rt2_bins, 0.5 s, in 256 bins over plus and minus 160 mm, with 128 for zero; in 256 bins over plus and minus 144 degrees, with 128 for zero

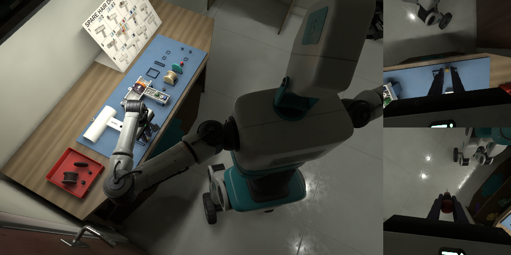R 331 -359 290, 0 0 -100, 20 98 0, 29. L 234 476 47, 0 0 -100, -79 61 0, 22. Base. Camera -255 363 1091, 43 -8 -90, -19 -98 0

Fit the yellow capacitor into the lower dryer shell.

0 128 128 128 128 128 128 255 128 128 122 128 128 128 255 128 128 128
